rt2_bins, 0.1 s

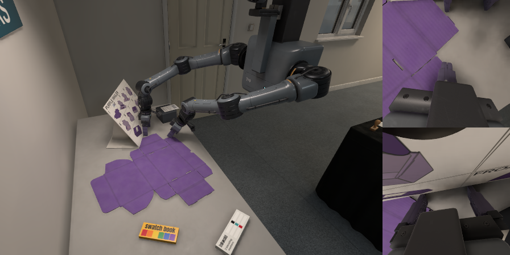R 587 -392 13, 5 -3 -100, -43 -90 0, 94. L 476 -260 20, 42 -35 -84, -66 -75 -1, 0. Base. Camera 825 726 760, -38 -75 -55, -90 44 2

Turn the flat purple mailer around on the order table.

0 130 127 128 128 128 127 1 128 128 128 128 128 128 241 128 128 128
